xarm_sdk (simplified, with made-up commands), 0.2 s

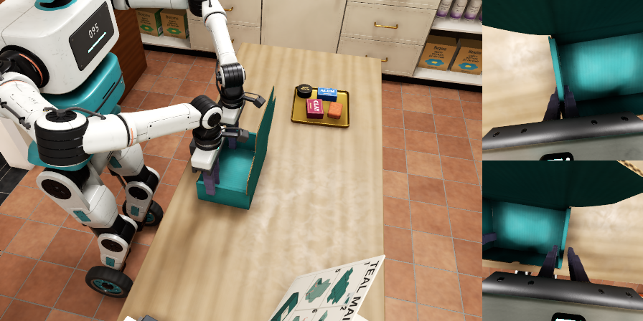R 499 -193 75, 0 0 -100, -5 -100 0, 26. L 504 33 18, 0 0 -100, -5 -100 0, 9. Base. Camera 718 -825 889, -15 66 -73, 98 21 -1
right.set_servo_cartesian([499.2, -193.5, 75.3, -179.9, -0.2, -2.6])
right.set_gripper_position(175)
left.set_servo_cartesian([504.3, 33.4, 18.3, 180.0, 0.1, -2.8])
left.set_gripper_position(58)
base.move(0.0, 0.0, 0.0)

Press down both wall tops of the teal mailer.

right.set_servo_cartesian([499.3, -193.5, 101.3, -180.1, 0.0, -2.6])
right.set_gripper_position(172)
left.set_servo_cartesian([504.3, 33.0, 18.2, 179.9, 0.1, -2.8])
left.set_gripper_position(28)
